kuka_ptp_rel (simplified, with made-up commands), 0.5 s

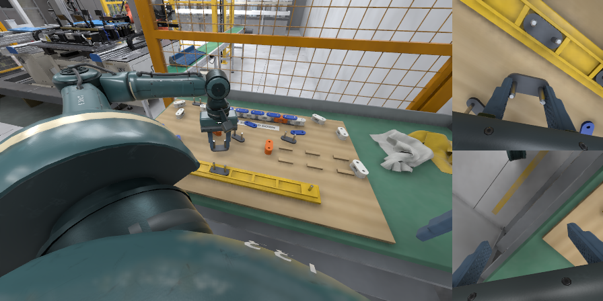R joints 99 40 -84 114 -79 98 -105, 394 -134 178, 0 0 -100, 0 100 0, 110. L joints 64 91 -66 122 89 -88 87, 335 400 82, 1 0 -100, -82 57 0, 45. Torso joints 366. Base. Head 50 44. Camera 82 63 458, 46 55 -70, 77 -64 0

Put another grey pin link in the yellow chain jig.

R: PTP_REL {A1 -0.27, A2 -0.05, A3 0.06, A4 0.06, A5 -0.24, A6 -0.01, A7 0.08}
L: PTP_REL {A1 7.39, A2 -13.56, A3 -2.40, A4 9.28, A5 0.23, A6 -6.91, A7 4.89}
L: GRIP(34.8)
SET_torso({t1 1.5})
